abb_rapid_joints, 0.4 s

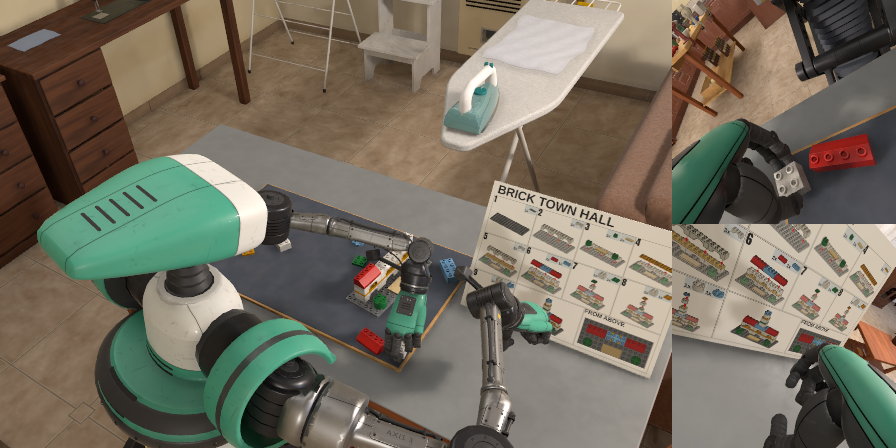R joints 72 65 -70 108 47 -68 60, 558 -290 102, 0 0 -100, 98 -21 0, 19, tips 17 23 106, 17 70 108, 6 43 74, -10 40 66, -21 39 60. L joints 81 3 -89 62 113 -87 -99, 418 -87 32, 0 0 -100, 90 43 0, 29, tips 15 -24 125, 24 -68 126, 6 -69 125, -10 -40 66, -21 -39 59. Torso joints 242. Base. Camera -217 -744 1148, 46 61 -64, 75 -65 -8
T_ROB_R: MoveAbsJ [71.6,65.1,-70.3,107.7,47.5,-68.2,59.5], vmax, fine, tool0;
T_ROB_R: g_MoveTo 18.6;
T_ROB_R: Set_thumb [17.1,23.3,106.3];
T_ROB_R: Set_index [16.8,70.2,108.1];
T_ROB_R: Set_middle [6.3,43.5,74.1];
T_ROB_R: Set_ring [-9.5,40.4,66.5];
T_ROB_R: Set_little [-21.4,39.2,60.0];
T_ROB_L: MoveAbsJ [81.2,3.3,-89.4,61.6,112.9,-86.8,-98.7], vmax, fine, tool0;
T_ROB_L: g_MoveTo 28.8;
T_ROB_L: Set_thumb [14.6,-24.5,124.9];
T_ROB_L: Set_index [24.3,-68.0,125.9];
T_ROB_L: Set_middle [6.3,-68.5,125.2];
T_ROB_L: Set_ring [-9.7,-40.1,65.9];
T_ROB_L: Set_little [-21.4,-39.1,59.4];
Set_torso [242.1];
Set_base [0.0,0.0,0.0];

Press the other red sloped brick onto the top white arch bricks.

T_ROB_R: g_MoveTo 18.8;
T_ROB_R: Set_thumb [17.6,22.8,106.7];
T_ROB_R: Set_index [16.9,70.9,108.1];
T_ROB_R: Set_middle [6.2,43.4,74.8];
T_ROB_R: Set_ring [-9.5,40.4,66.6];
T_ROB_R: Set_little [-21.3,39.2,60.0];
T_ROB_L: MoveAbsJ [81.4,3.2,-89.2,61.3,113.0,-87.1,-98.9], vmax, fine, tool0;
T_ROB_L: g_MoveTo 11.8;
T_ROB_L: Set_thumb [16.9,-44.5,118.7];
T_ROB_L: Set_index [22.4,-58.7,122.8];
T_ROB_L: Set_middle [5.4,-59.0,121.8];
T_ROB_L: Set_ring [-9.7,-40.1,60.8];
T_ROB_L: Set_little [-20.4,-39.2,56.1];
Set_base [0.1,0.0,0.0];
